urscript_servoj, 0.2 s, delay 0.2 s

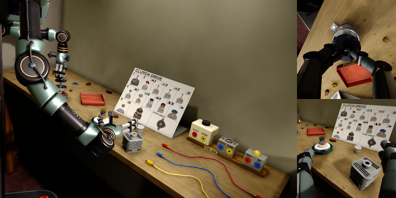R joints -4 32 50 -50 84 135, 406 -322 138, 49 87 -7, 87 -48 14, 126, tips 0 -75 146, 12 74 147, -12 74 147. L joints -39 19 134 15 -94 -104, 215 277 136, 0 0 -100, 46 89 0, 15, tips 0 17 145, 12 -14 147, -12 -16 147. Torso joints 945. Base. Camera 105 -1242 599, 39 86 -33, 92 -35 17
servoj([-0.0712, 0.5557, 0.8799, -0.8648, 1.4626, 2.3635]) # right
rq_move(0) # right
set_thumb([0.000, -0.075, 0.146]) # right
set_index([0.012, 0.074, 0.147]) # right
set_middle([-0.012, 0.074, 0.147]) # right
servoj([-0.6733, 0.3384, 2.3368, 0.2662, -1.6323, -1.8202]) # left
rq_move(226) # left
set_thumb([0.000, 0.017, 0.145]) # left
set_index([0.012, -0.014, 0.147]) # left
set_middle([-0.012, -0.016, 0.147]) # left
set_torso([0.945])
set_base([0.000, 0.000, 0.0000])

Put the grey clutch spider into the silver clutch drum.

servoj([-0.6683, 0.3077, 2.2944, 0.2431, -1.6010, -1.8467]) # left
rq_move(254) # left
set_thumb([0.000, 0.008, 0.142]) # left
set_index([0.012, -0.007, 0.145]) # left
set_middle([-0.012, -0.009, 0.145]) # left
